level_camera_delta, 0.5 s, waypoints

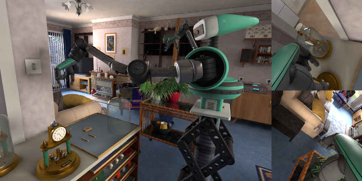R 325 -70 1416, 1 100 1, -85 1 52, 96, tips 15 -12 123, 21 106 124, 4 106 125, -13 107 122, -28 104 102. L -371 153 781, 3 100 1, 92 -3 39, 27, tips 15 -14 125, 15 -69 126, 6 -44 74, -10 -40 66, -22 -39 60. Base. Camera 1332, 1 22 97, 100 -4 0

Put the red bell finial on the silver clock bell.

R500500499500500501500t500500500 L520530620492528499482t500485498i501511498m500500498r500500498l501500498 B500500500
